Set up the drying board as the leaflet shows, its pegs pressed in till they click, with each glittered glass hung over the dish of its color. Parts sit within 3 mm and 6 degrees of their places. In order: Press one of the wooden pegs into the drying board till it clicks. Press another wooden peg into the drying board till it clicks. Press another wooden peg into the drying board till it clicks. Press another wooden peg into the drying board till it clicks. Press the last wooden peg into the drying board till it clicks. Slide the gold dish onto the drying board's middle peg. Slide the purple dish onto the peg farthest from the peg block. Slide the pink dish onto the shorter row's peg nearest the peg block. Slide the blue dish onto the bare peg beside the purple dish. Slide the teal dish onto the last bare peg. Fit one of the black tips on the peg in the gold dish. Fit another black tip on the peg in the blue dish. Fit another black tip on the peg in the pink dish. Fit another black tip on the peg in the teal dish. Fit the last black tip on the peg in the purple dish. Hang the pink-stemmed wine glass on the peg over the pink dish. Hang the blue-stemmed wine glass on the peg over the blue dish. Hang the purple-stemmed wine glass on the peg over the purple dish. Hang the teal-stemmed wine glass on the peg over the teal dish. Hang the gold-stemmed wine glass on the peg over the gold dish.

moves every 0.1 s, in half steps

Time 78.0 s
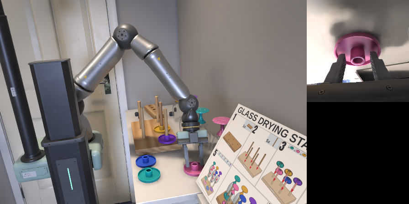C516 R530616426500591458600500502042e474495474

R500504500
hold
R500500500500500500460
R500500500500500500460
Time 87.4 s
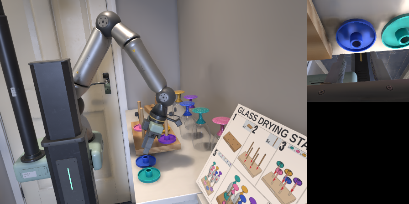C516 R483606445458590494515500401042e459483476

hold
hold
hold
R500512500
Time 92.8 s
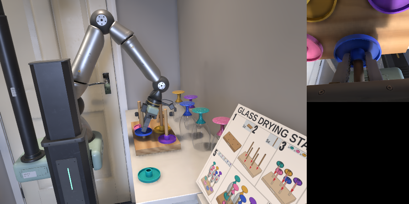C516 R481604489458590494514500401025e451479491

R500534500
R500520502
R500508500
R500502500
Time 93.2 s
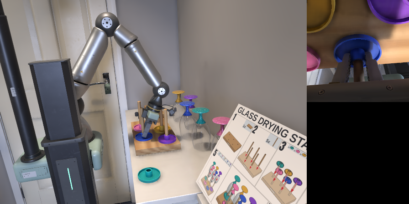C516 R481609489458591494515500401025e454481492

hold
hold
R500500500
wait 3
R500500500500500500517
hold
hold
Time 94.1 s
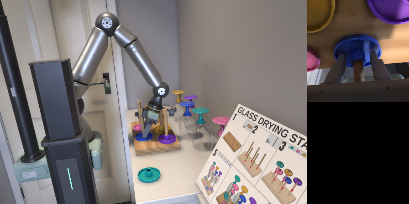C516 R481609489458590494515500401042e454481492

hold
R500494500
R500480500
R500460500
R500434500
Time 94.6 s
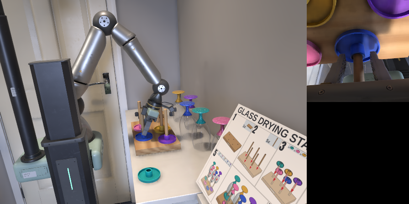C516 R481606489458590494515500401042e451479491

R500412500
R500400500
R500398500
R500398498
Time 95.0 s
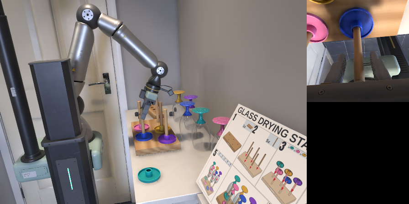C516 R481583489459591494515500401042e436472486

R500408488
R503434466
R505468442
R506504422
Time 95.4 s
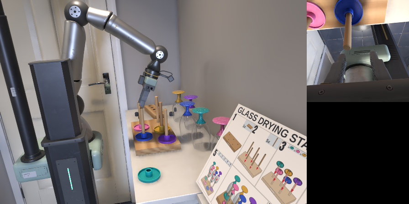C516 R481569482458591494514500401042e428469482

R508532410
R511548409
R509554408
R508556410
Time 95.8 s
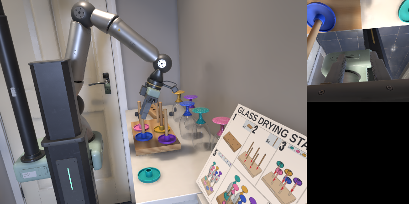C516 R483578462458590494514500401042e436472480

R508556410e556520481
R510554412
R508556410
R508556412
